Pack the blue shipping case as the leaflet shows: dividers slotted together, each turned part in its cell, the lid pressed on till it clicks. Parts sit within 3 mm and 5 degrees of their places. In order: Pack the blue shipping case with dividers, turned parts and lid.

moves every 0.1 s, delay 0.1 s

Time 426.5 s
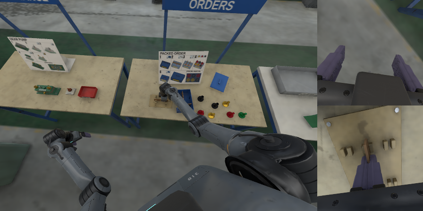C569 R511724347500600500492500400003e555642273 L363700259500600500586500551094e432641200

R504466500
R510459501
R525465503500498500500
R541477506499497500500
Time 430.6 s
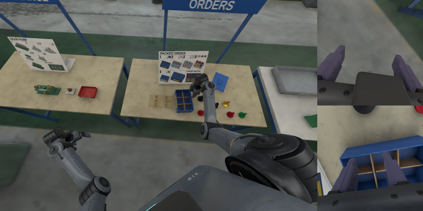C569 R575706354500600500505500400050e571646267 L363700259500600500586500551094e432641200

R549500501
R545503501
R534506501
R521508500
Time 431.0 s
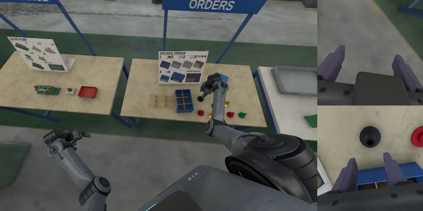C569 R596706355500600500505500400050e578644270 L363700259500600500586500551094e432641200

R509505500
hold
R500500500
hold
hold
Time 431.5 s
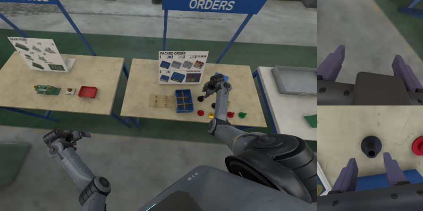C569 R600708355500600500505500400050e581643270 L363700259500600500586500551094e432641200

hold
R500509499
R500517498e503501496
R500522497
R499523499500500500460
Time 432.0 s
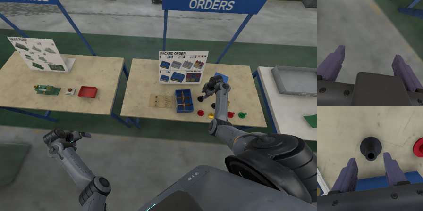C569 R600711354500600500505500400050e582643270 L363700259500600500586500551094e432641200

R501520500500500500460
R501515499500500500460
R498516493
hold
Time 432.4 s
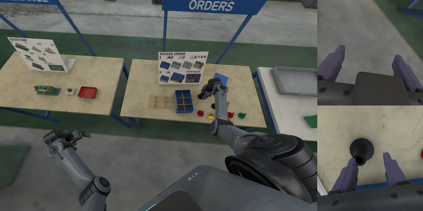C569 R600717356501600502505502400049e585643269 L363700259500600500586500551094e432641200

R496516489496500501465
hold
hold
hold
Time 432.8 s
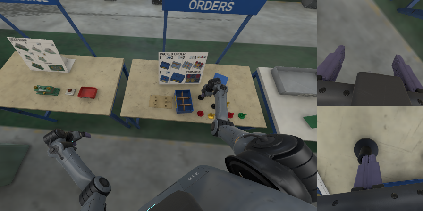C569 R601717356501600503505503400000e585643270 L363700259500600500586500551094e432641200

hold
R495507489
R496496490497500501540
R499480498498500500540
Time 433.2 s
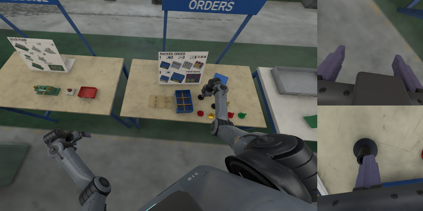C569 R600717355500600501505501400000e584643269 L363700259500600500586500551094e432641200

R503468508500500500540
R505478513500500500540
R505495513499500500540
R504501509499500500528
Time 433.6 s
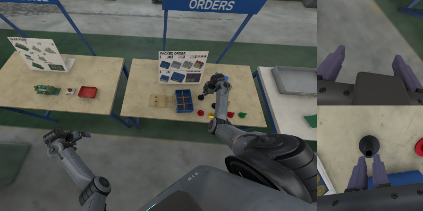C568 R601705363500600500504500400022e581640278 L362697267500600500586500550094e430638208

hold
R500500500
hold
R500501499
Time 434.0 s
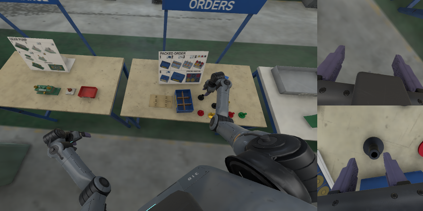C569 R602708360500600499505499400050e584641275 L363700259500600500586500551094e432641200

R498508497
R497516494
R498522494
R499524497501500500460
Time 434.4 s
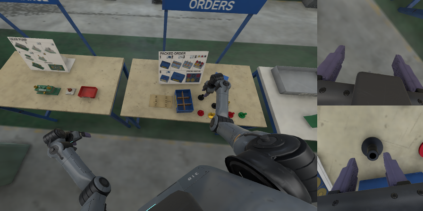C569 R601712358500600499505499400050e584641274 L363700259500600500586500551094e432641200

R499520499501500500460
R500515499500500500460
R500508500
R500502501500500500463
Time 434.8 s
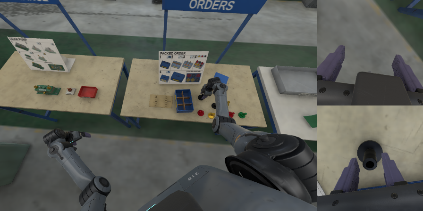C569 R601720357500600500505500400045e587641274 L363700259500600500586500551094e432641200

hold
hold
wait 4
R500490500
R499479499
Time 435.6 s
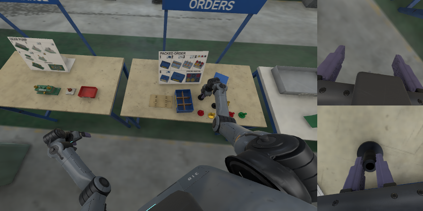C569 R601721357500600500505500400024e587640274 L363700259500600500586500551094e432641200

R494467497
R489460494
R479463488
R468471482
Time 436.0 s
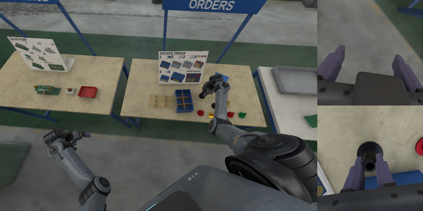C569 R598707356500600500505500400024e581643271 L363700259500600500586500551094e432641200

R460482478
R457492476
R456498476
R456499476
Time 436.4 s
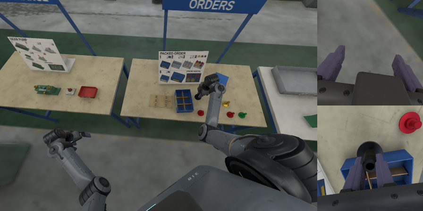C569 R582699347500600500505500400024e567647261 L363700259500600500586500551094e432641200

R455500475
R456500475
R458501476
R461502479
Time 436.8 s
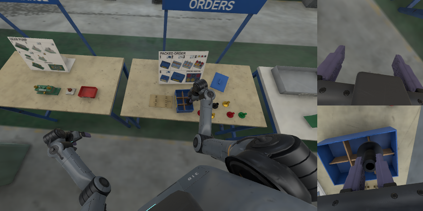C569 R563699335501600500505500400024e560649249 L363700259500600500586500551094e432641200

R470505484
R481506490
R492503496
R498501499
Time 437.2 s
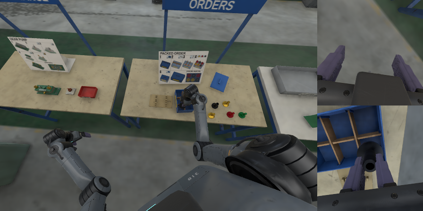C569 R549700328500600500505500400024e559650242 L363700259500600500586500551094e432641200

hold
hold
R500509500
R500519500
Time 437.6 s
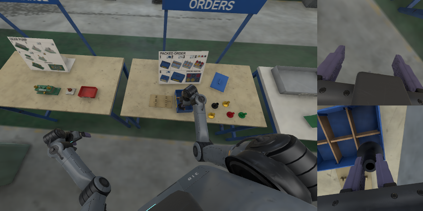C569 R549701328500600500505500400024e559650242 L363700259500600500586500551094e432641200

R501525500
R501527500
R501526500
R500524500500500500510
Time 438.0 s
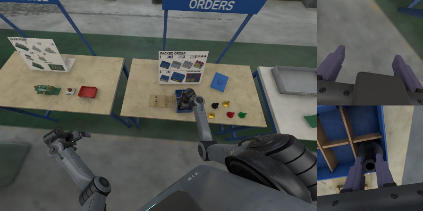C569 R549713328500600499505499400024e566650243 L363700259500600500586500551094e432641200

R500518500501500500508
R500513500
R500507500
hold
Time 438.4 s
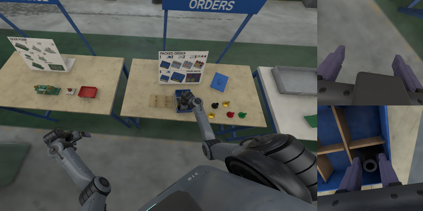C569 R549720328501600500505500400034e572650244 L363700259500600500586500551094e432641200

hold
hold
hold
hold
R500489500
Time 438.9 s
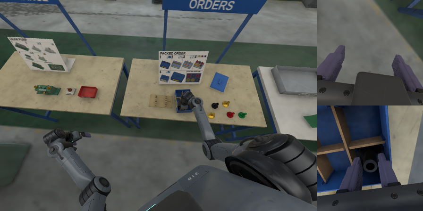C569 R549720328500600500505500400032e572650244 L363700259500600500586500551094e432641200

R502477499500500500518
R512470497
R526469495
R540478492
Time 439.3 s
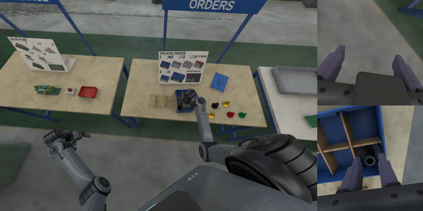C569 R551712327500600501505501400032e567650241 L363700259500600500586500551094e432641200

R550489489
R554496488
R553499489
R552500490
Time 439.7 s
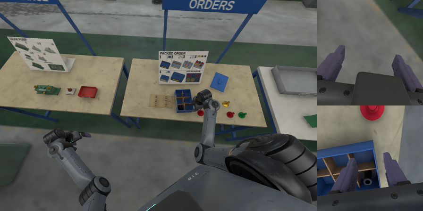C569 R572705323500600500505500400050e561650237 L363700259500600500586500551094e432641200

R553500489
R553499489
R553500489
R551501489
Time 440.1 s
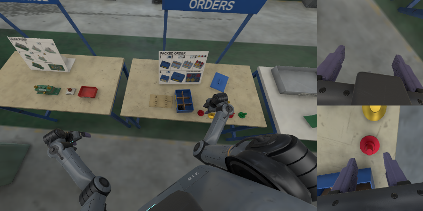C569 R598705317500600500505500400050e560650240 L363700259500600500586500551094e432641200

R548503490
R536506493
R523507496
R510505497
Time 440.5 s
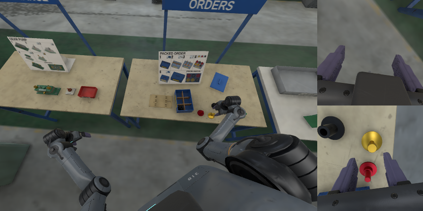C569 R617707314500600500505500400050e565650245 L363700259500600500586500551094e432641200

hold
hold
hold
R500509499
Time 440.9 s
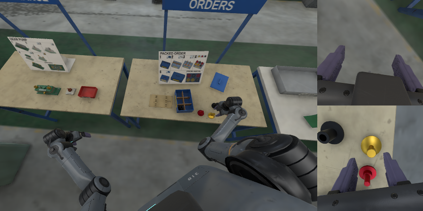C569 R618708313500600500505500400050e567650245 L363700259500600500586500551094e432641200

R500518498
R500522498
R500523500500500500460
R500520500500500500460
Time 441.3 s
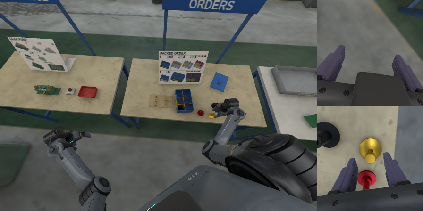C569 R618714313500600500505500400050e572650241 L363700259500600500586500551094e432641200

R500514500500500500460
R500507500
R500502500500500500460
R500500500
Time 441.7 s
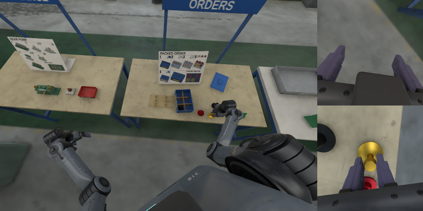C569 R618721313500600500505500400021e577650239 L363700259500600500586500551094e432641200

hold
hold
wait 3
R500489500
R498476501
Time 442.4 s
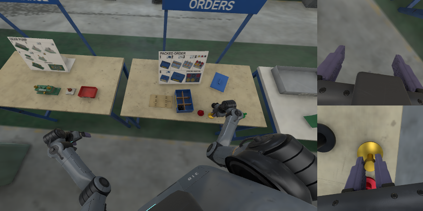C569 R618721312500600500505500400021e577650239 L363700259500600500586500551094e432641200

R492465504
R486458507
R474462512
R463472517e475498507
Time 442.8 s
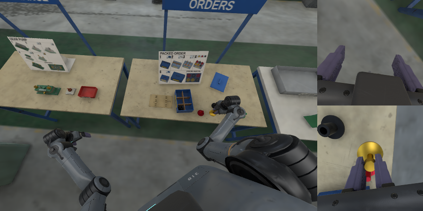C569 R614704315500600500505500400021e565650245 L363700259500600500586500551094e432641200

R455484520
R453494522
R452498523
R452499523
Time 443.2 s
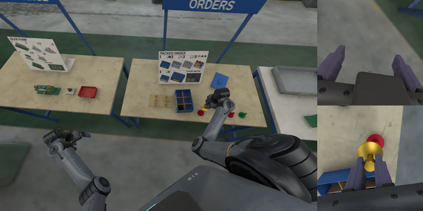C568 R596696328501600500504500400021e557647252 L362697267500600500586500550094e430638208

R452500522
R452500522
R451500523
R452500523
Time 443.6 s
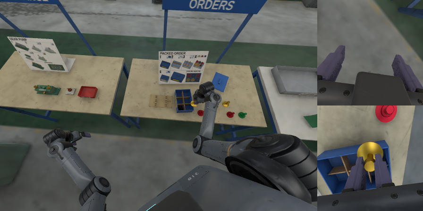C568 R571696340501600499504499400021e558647254 L362697267500600500586500550094e430638208

R453500522
R457501520
R467504516
R479506510
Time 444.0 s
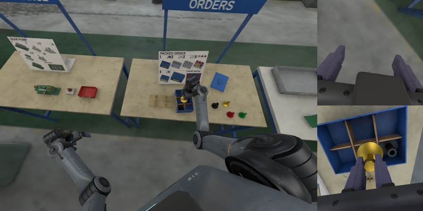C568 R552697349501600500504499400021e559646262 L362697267500600500586500550094e430638208

R490503504
R497501501
hold
hold
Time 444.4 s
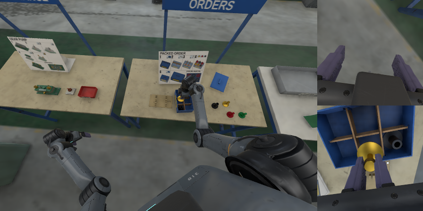C568 R548698351500600500504500400021e560645265 L362697267500600500586500550094e430638208

R500509500
R500520500
R501525499
R501526500
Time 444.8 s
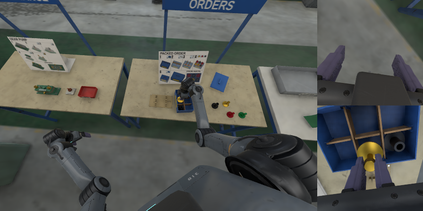C568 R548702351500600500504500400021e562645265 L362697267500600500586500550094e430638208

R500526501
R500524500501500501510
R500518500501500500508
R500513499500500500500
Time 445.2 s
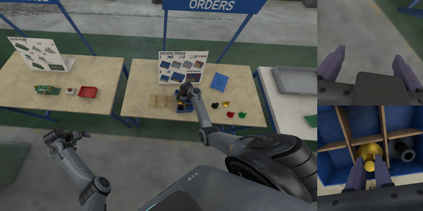C568 R548715351500600500504500400021e568645267 L362697267500600500586500550094e430638208

R500507500
R500502500
hold
hold
hold
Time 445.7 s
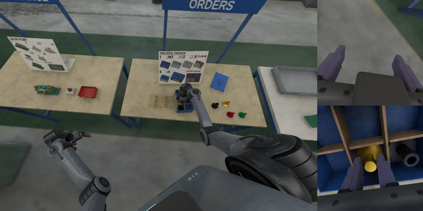C568 R548718351500600500504500400029e569645268 L362697267500600500586500550094e430638208

hold
R500489500
R502477500500500500521
R513470499
R527469498
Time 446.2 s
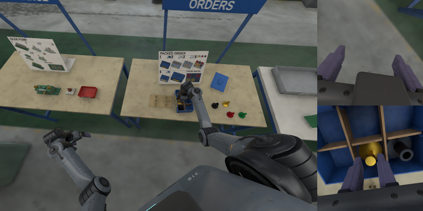C568 R549711351500600500504500400029e567645266 L362697267500600500586500550094e430638208

R541478496
R550489495
R554496494
R554499494
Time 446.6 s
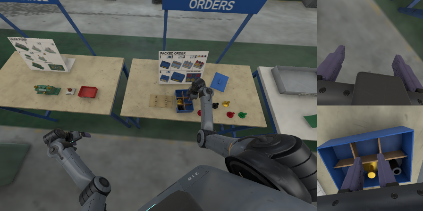C568 R568703349500600500504500400029e564646263 L362697267500600500586500550094e430638208

R553500495
R554500495
R554500495
R554499496
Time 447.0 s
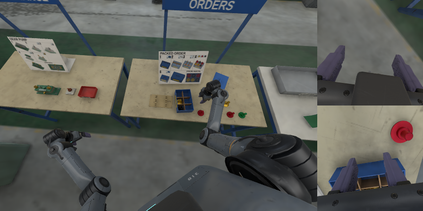C568 R592703346500600500504500400050e568646264 L362697267500600500586500550094e430638208

R553499495
R553500495
R552501495
R549502495
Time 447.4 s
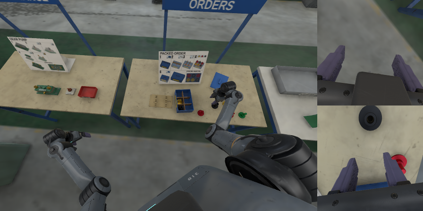C568 R616703344500600500504500400050e577644268 L362697267500600500586500550094e430638208

R537506497
R523508498
R510506499
hold
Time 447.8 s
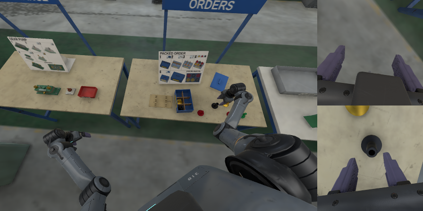C568 R629705343500600500504500400050e587641270 L362697267500600500586500550094e430638208

hold
hold
R499508498
R498517497
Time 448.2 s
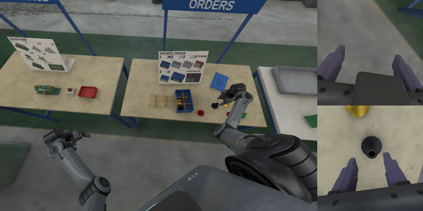C568 R630706343500600500504500400050e588641269 L362697267500600500586500550094e430638208

R499522498
R500523500500500500460
R500519500500500500460
R500514499500500500460
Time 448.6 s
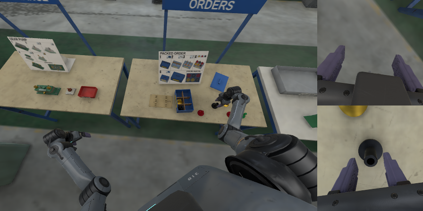C568 R630716342500600499504499400050e593641267 L362697267500600500586500550094e430638208

R500508500
R500502500501500500460
R500500500501500500469
hold
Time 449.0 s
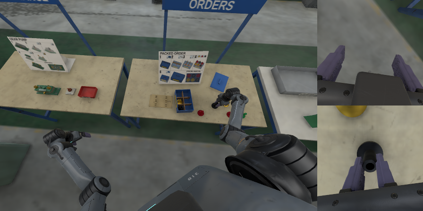C568 R630718342500600500504500400025e594640266 L362697267500600500586500550094e430638208

hold
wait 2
R499489501
R498476501
R492464502
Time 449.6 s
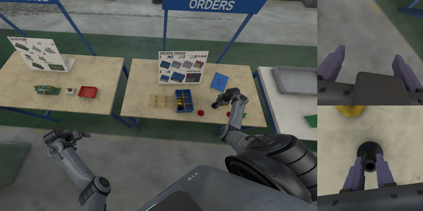C568 R629717342500600500504500400025e594641266 L362697267500600500586500550094e430638208

R484457503
R471462504
R459473506
R451485507
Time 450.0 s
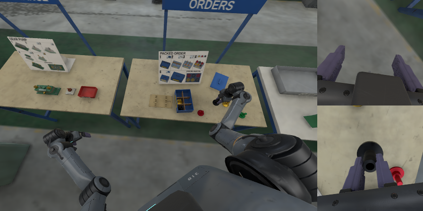C568 R622700343500600501504501400025e580643270 L362697267500600500586500550094e430638208

R448494508
R447499508
R447500508
R446500508
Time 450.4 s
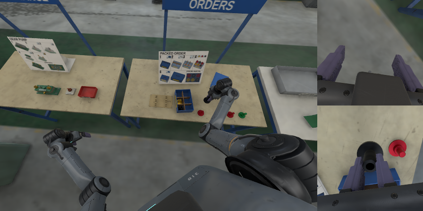C568 R600696346500600500504500400025e567645269 L362697267500600500586500550094e430638208

R447500508
R449501507
R452502507
R463504506
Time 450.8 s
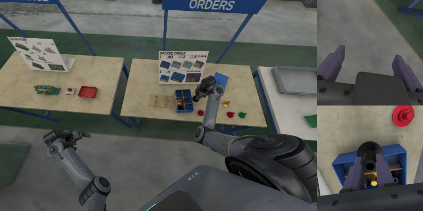C568 R576696350500600500504500400025e562645266 L362697267500600500586500550094e430638208

R476505504
R490503502
R498501500
R500500500
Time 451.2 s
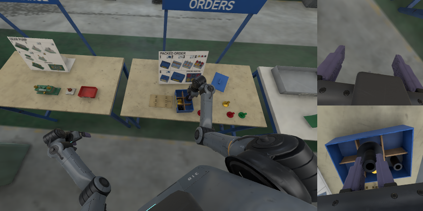C568 R565698352500600500504500400025e562645266 L362697267500600500586500550094e430638208

hold
R500501500
R501509500
R501519500
